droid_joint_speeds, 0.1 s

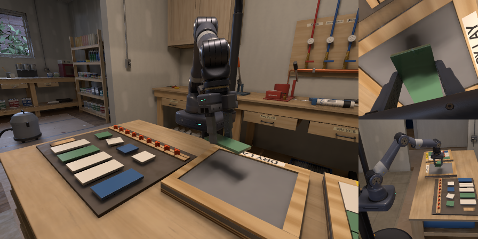R joints -37 54 51 8 66 -44, 546 401 112, 4 20 -98, -98 21 0, 54. Torso joints 514. Base. Camera 979 605 290, -75 -61 -27, -64 77 2

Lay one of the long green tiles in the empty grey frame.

[-0.37, 0.38, -0.60, 0.04, 0.23, -0.17, 0.59, 0.000, 0.000, 0.000, 0.00]
